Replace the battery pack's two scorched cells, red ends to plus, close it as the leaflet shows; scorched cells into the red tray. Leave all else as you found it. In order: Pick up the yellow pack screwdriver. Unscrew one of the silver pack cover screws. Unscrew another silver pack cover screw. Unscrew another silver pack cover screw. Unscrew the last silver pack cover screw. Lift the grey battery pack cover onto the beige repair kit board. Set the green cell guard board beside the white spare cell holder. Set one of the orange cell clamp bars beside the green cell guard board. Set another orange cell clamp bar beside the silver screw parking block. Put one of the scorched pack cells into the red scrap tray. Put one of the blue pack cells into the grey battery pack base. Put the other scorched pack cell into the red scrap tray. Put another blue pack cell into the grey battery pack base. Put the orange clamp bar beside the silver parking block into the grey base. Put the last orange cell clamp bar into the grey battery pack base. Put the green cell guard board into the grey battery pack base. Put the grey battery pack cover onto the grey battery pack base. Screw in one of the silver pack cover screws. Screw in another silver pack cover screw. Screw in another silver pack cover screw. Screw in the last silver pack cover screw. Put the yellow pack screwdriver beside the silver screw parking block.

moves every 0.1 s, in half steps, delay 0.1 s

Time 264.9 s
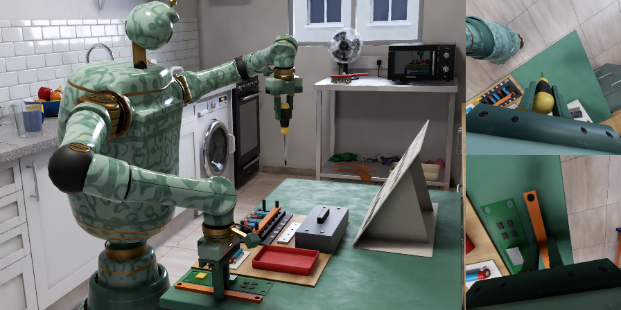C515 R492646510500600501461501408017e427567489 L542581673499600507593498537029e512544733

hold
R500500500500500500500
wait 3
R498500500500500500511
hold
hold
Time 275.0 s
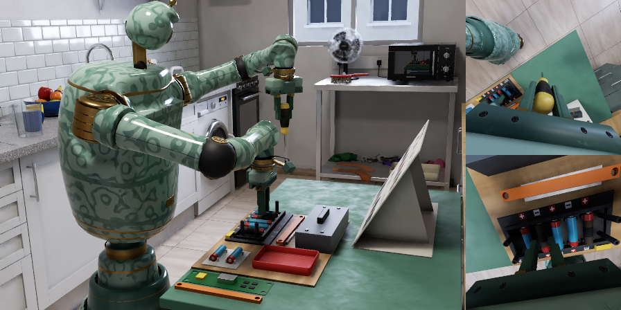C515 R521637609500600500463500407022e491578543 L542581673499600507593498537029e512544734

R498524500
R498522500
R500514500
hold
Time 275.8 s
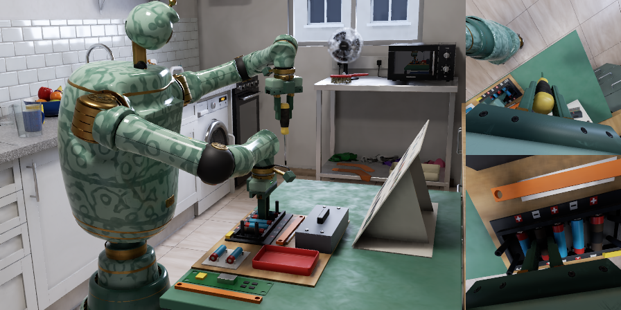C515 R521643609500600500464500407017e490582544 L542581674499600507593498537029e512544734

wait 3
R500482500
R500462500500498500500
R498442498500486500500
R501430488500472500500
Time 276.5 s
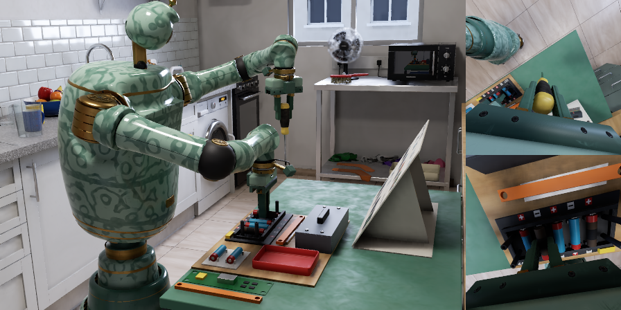C515 R521637609500600500465500406017e491579543 L542581674499600507593498537029e512544734

R509442451500458500500
R519462412500446500500
R524478391500442500500
R525488385500440500500
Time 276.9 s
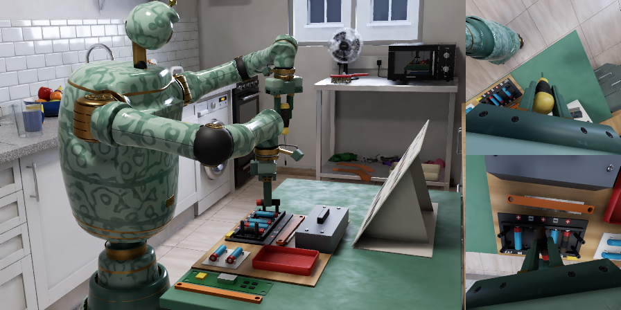C515 R524626595500600500500500400017e489569534 L542581674499600507593499537029e512544734

R525492385498440500500
R525494385498442500500
R525494385500440500500
R525492385500440500500
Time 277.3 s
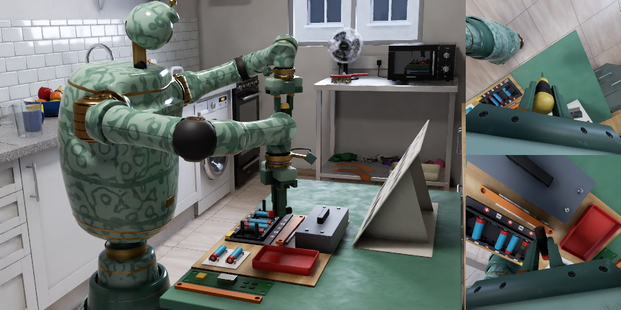C515 R530625570500600500543500410017e481562519 L542581674499600507593498537029e512544734

R525492385498440500500
R524498389498440498500
R522524407498442498500
R515552430498444500500
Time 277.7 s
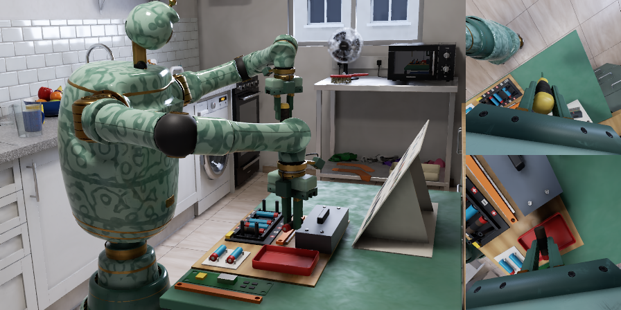C515 R535625545500600500578500438017e473557510 L542581674499600507593498537029e512544734

R508564463500458500500
R503556488500474498500
R498532502498486500500
R497510503
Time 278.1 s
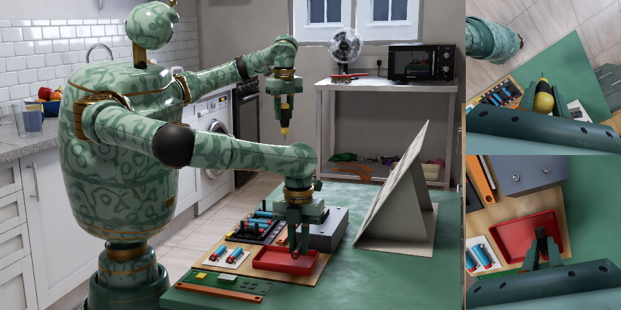C515 R537637538500600500592500462017e473562509 L542581673499600507593498537029e512544734

hold
hold
hold
R500502502
R499508504
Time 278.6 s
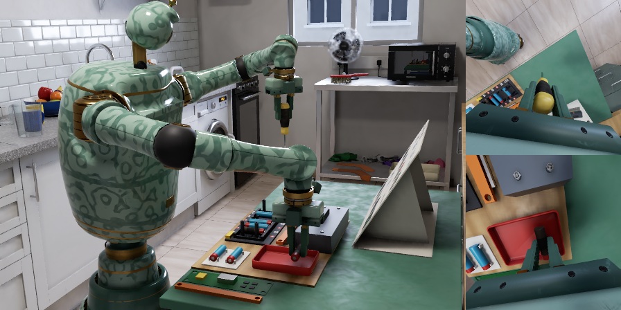C515 R537638538500600500593500463017e473563510 L542581673499600507593498537029e512544733

R497510503500498498500
R497508503
R498508502
R500510502
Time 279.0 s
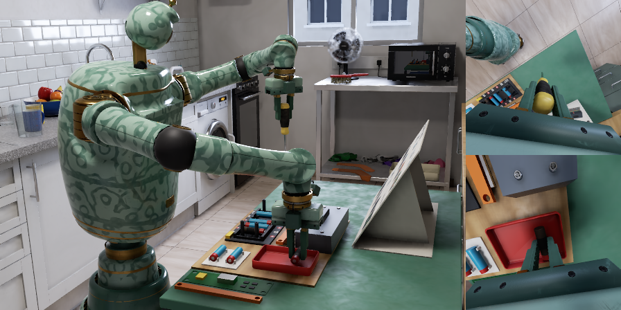C515 R537640539501600500593499464017e473564510 L542581673499600507593498537029e512544734

R500510502
R498508500
R498508500
R500508500
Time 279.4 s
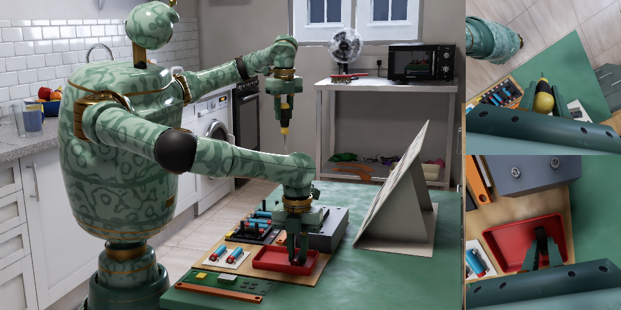C515 R537643539500600500593500464017e473565510 L542581673499600507593498537029e512544734

R500504500
hold
hold
R498500500500500500510
R498500500500500500509
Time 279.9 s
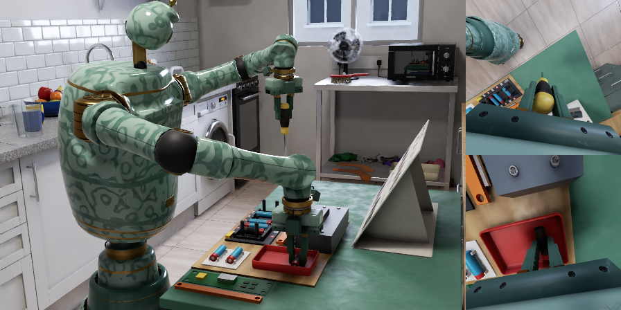C515 R537643539501600500593499464017e473566511 L542581674499600507593498537029e512544734

hold
hold
R500490502
R500472502
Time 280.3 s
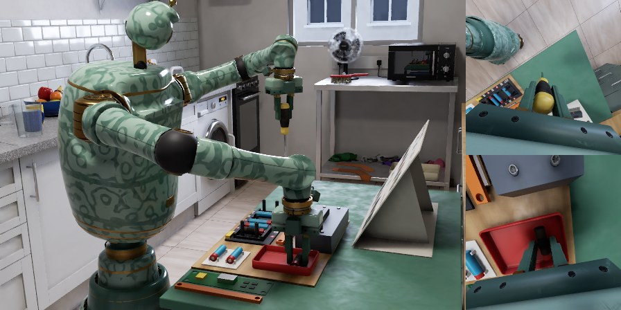C515 R537643539500600500593500464026e473566511 L542581673499600507593498537029e512544734

R487458503500500500503
R468452507
R438464513e461486465
R407482523500502500500
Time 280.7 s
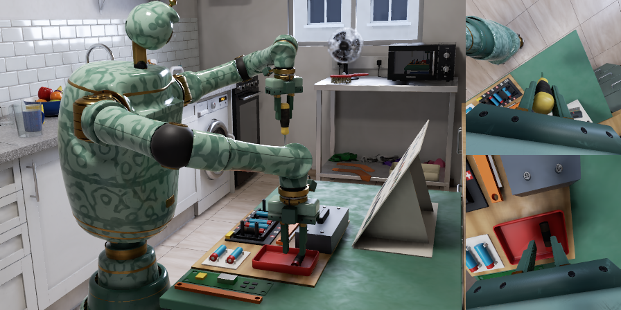C515 R533636540501600500593499464029e471562508 L542581674499600507593499537029e512544734

R387496529
R383498530502502502500
R396500527
R418500519500502502500
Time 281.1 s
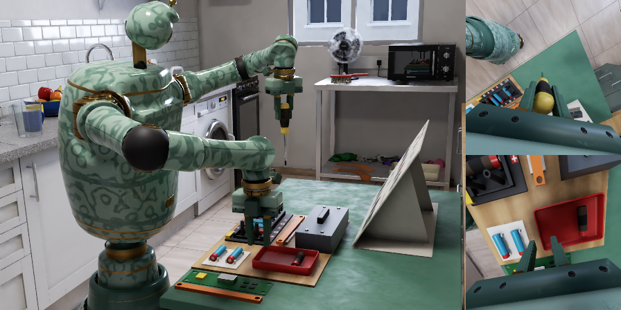C515 R511633545501600500593499462029e458561499 L542581673499600507593499537029e512544734

R448500513
R478502506
R494502501502500502500
hold
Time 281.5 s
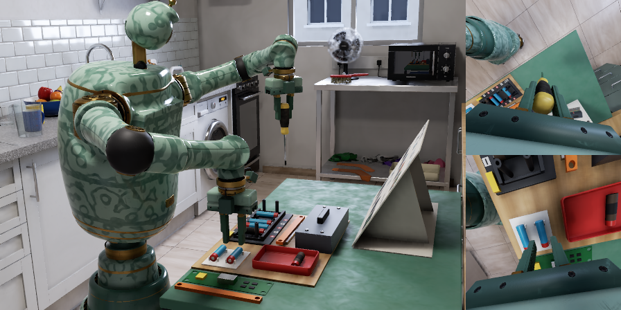C515 R499633548501600500592499462029e452561496 L542581674499600507593498537029e512544734

hold
R499514504
R501530506
R501534504
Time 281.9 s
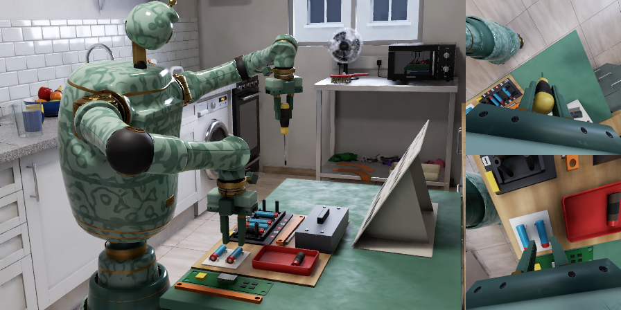C515 R499635549500600500592500462029e453562496 L542581674499600507593498537029e512544733

R500528502
R500524502
R498522500
R500514500
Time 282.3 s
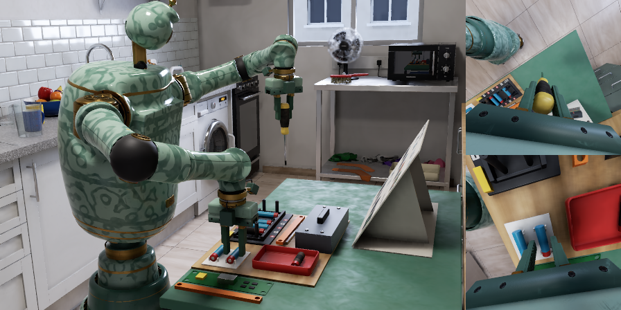C515 R499642549500600500592500462029e454566497 L542581673499600507593498537029e512544733

hold
hold
R498498500500500500471
hold
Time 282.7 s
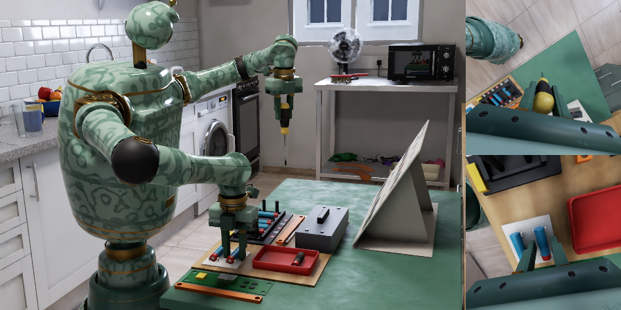C515 R500643549500600500592500462029e454567497 L542581674499600507593498537029e512544733

hold
hold
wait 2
R498484500
R500464500500504500500
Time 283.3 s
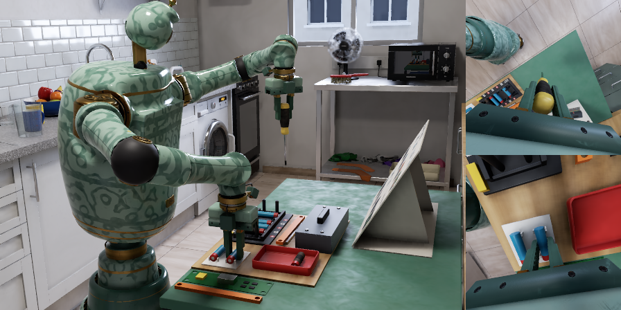C515 R500643549500600500592500462017e454567497 L542581673499600507593498537029e512544734

R501444504500516500500
R503432515500534500500
R517446553500552500500
R533466591500568502500
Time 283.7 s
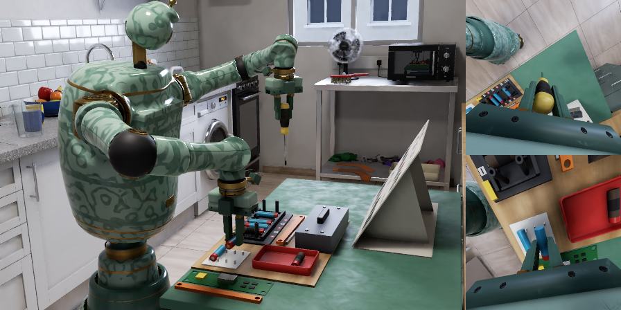C515 R500632550500600500586500450017e454562496 L542581673499600507593498537029e512544734

R541484611500574502500
R540494617500574500500
R540498617500574498500
R540498617500576498500
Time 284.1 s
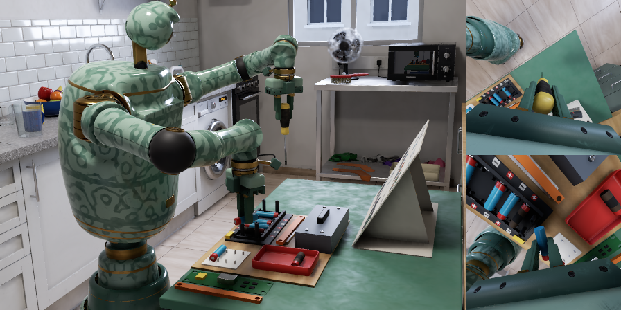C515 R508628573499600500548500412017e473566510 L542581674499600507593498537029e512544734

R540496617502576498500
R539498613502572498500
R533508595500562498500
R526518571500550498500
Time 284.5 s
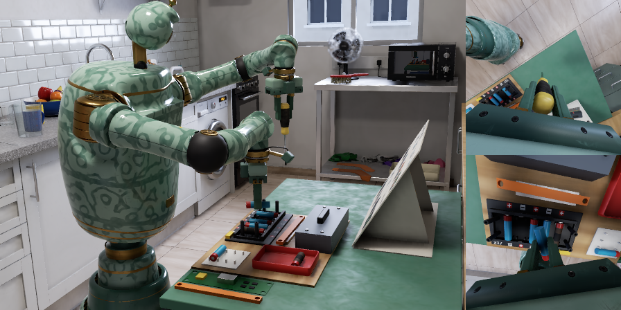C515 R517628598499600500493500400017e488572532 L542581674499600507593498537029e512544733

R515532542500536498500
R508540518500522498500
R503528505500510498500
hold
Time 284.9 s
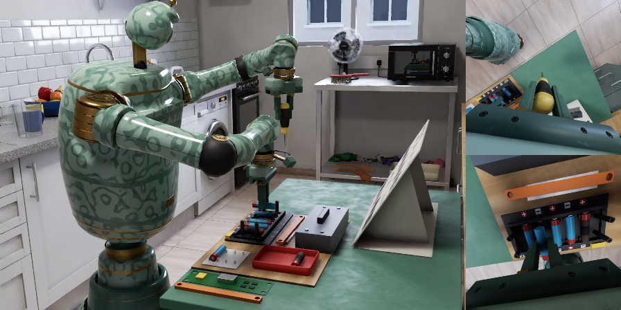C515 R521634609500600500465500406017e491578543 L542581674499600507593498537029e512544733

R498500498
hold
hold
hold
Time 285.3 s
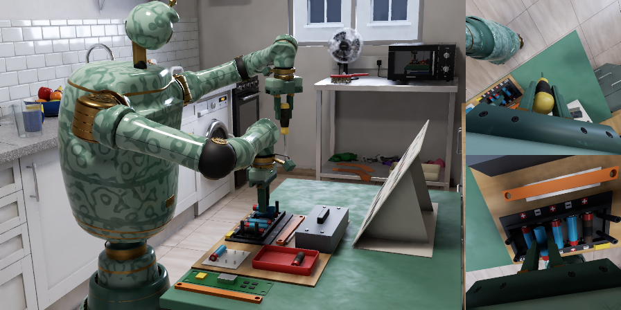C515 R521635609500600500464500407017e491579543 L542581674499600507593498537029e512544734

R498502500502500502500
R498506500503498505500
R498508500504498509500
R498508502504500511500
R498510502504500509500
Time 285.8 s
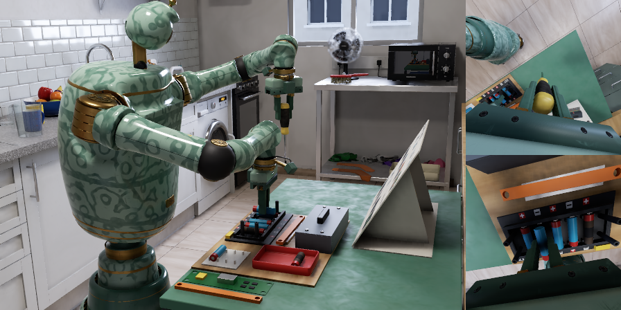C515 R521636609496600502465500406017e490580543 L542581674499600507593498537029e512544734

R498510500
R498508498
R500506500
R502504500
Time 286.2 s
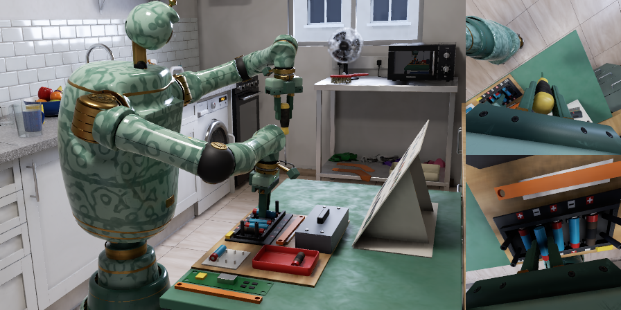C515 R521639609492600504465501406017e490581543 L542581673499600507593498537029e512544734

R502502498
R500504498
R500506498
R500508500498500498500
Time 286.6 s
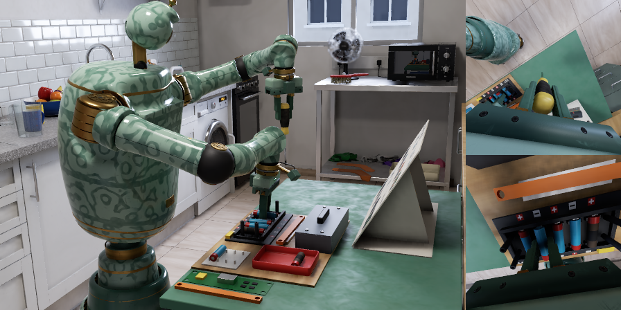C515 R521640609492600504465501406017e490582544 L542581674499600507593498537029e512544734

R500510500497500493500
R500510500496500489500
R500508500495500487500
R500506500496500489500
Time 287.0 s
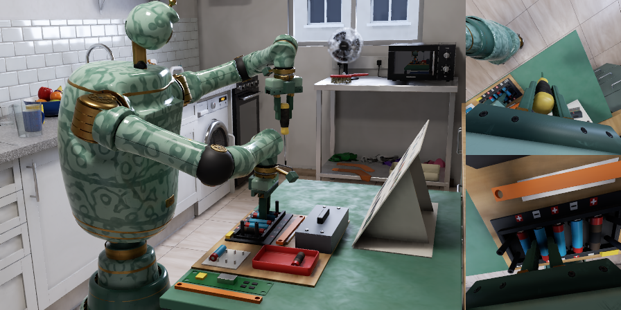C515 R521642609497600502465501406017e490583544 L542581674499600507593498537029e512544734

hold
R498502500
R498500500
hold
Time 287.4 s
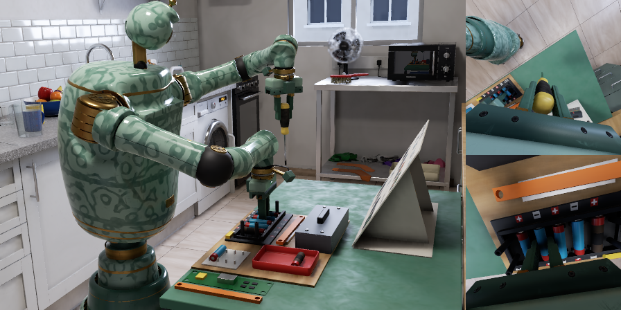C515 R521643609502600500465501406017e489583543 L542581674499600507593498537029e512544734

R498500500500500500510
R498500500500500500504
hold
hold
R500490500
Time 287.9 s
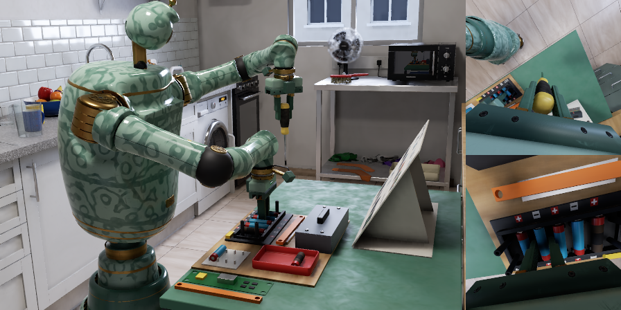C515 R521643609501600500465501406021e489583543 L542581674499600507593498537029e512544734

R500474500498500500500
R498456500
R496440499
R492442480
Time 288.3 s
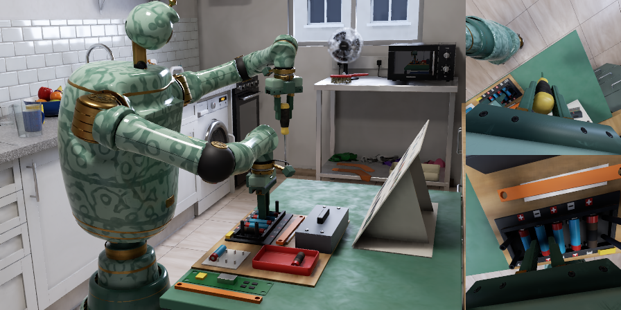C515 R521638609502600499465500406021e490580543 L542581674499600507593498537029e512544733

R479456446500500502500
R468474419500502502500
R463490408502502502500
R468508421e456510429
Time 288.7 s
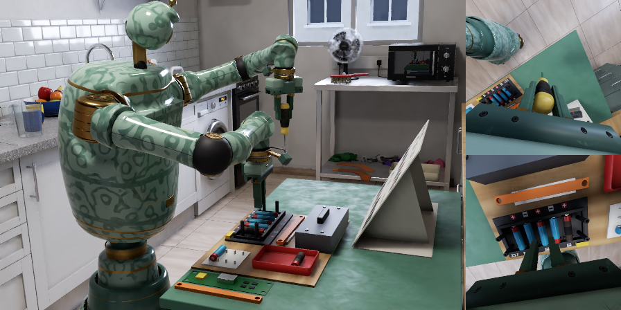C515 R517628598501600499464500407021e488574532 L542581674499600507593499537029e512544734

R480526451500500502500
R491530477
R495516493
hold
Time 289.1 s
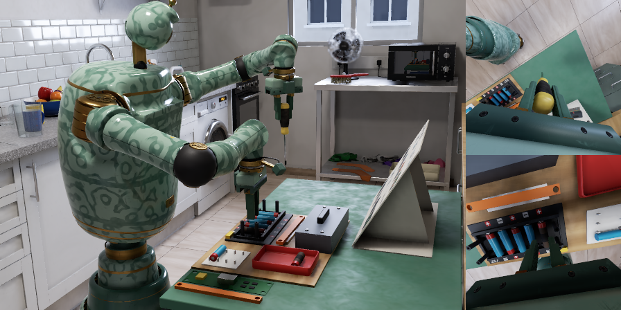C515 R513632587500600500464500407021e480577522 L542581674499600507593498537029e512544734

hold
hold
R500516500
R498532500
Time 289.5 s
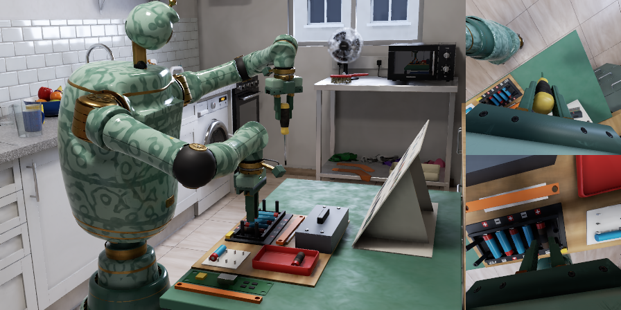C515 R512633586500600500464500407021e480577521 L542581674499600507593498537029e512544734

R498534500
R498528500
R498526500
R500524500
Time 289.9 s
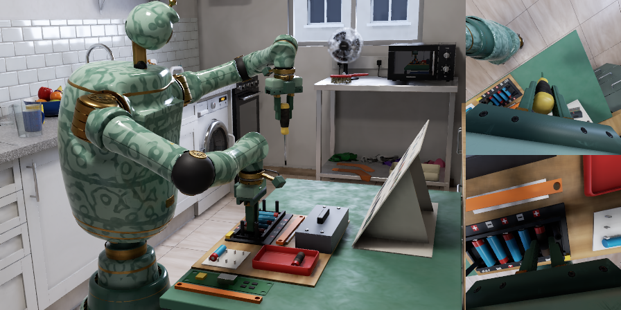C515 R512640586500600500464500407021e479581522 L542581674499600507593498537029e512544733

R500514500
hold
hold
R498498500500500500479
hold
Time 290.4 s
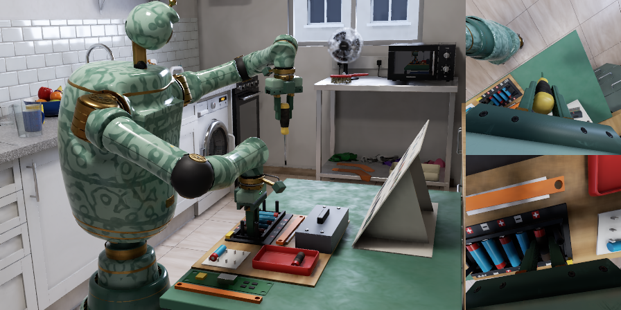C515 R512643586500600500464500407021e479583522 L542581674499600507593498537029e512544733

hold
hold
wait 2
R500482502
R500462502500498500500
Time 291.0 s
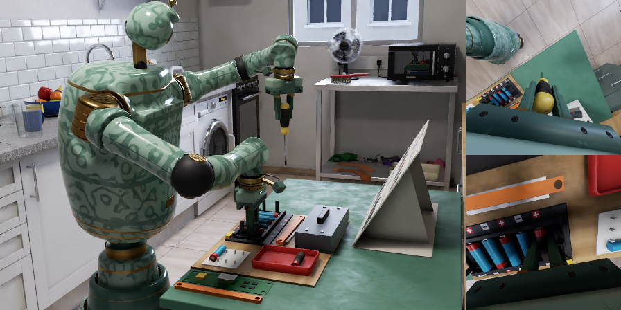C515 R512643586500600500464500407017e479583522 L542581674499600507593498537029e512544734

R498442500500480500500
R500434492500460500500
R510446463500438502500
R519466430500424502500
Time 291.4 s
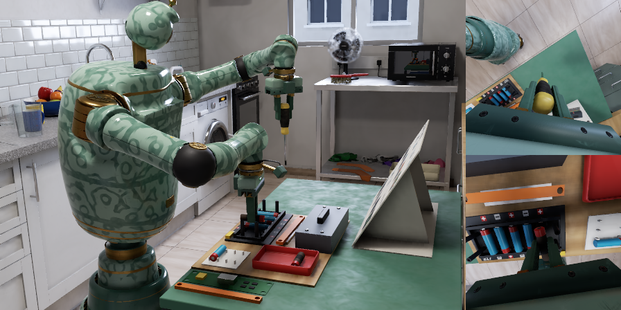C515 R512632586500600500479500402017e480575521 L542581674499600507593498537029e512544733

R525488411500418500500
R527502405500418500500
R527508404500418500500
R527510404498416498500
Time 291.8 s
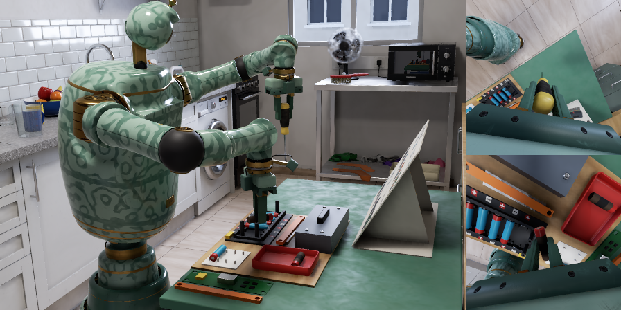C515 R517628568499600500538500407017e474565511 L542581673499600507593498537029e512544734

R527514405498416498500
R523520411500420500500
R515532440500438500500
R508540471498460500500
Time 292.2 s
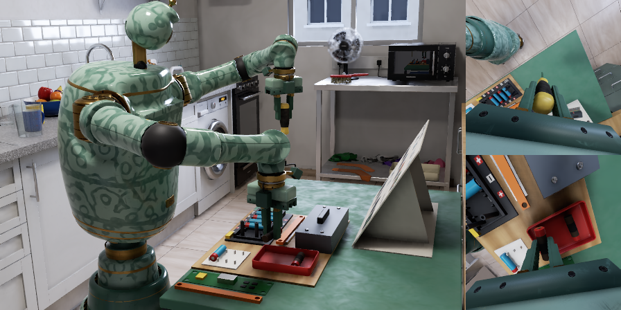C515 R523632547499600500585500447017e467561505 L542581673499600507593498537029e512544734

R502528490498482500500
hold
hold
hold
